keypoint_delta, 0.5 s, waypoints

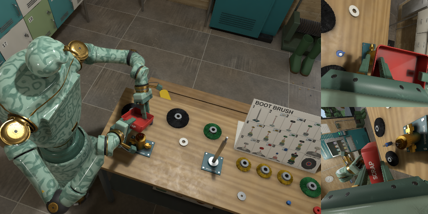R -69 971 588, 40 49 77, -23 87 -44, 34. L -8 1032 679, 17 78 -60, -40 -50 -76, 26. Base. Camera 1994, 5 82 58, 100 -6 0

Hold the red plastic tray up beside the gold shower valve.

R500500500498507496502491505 L493471544512499495527509532
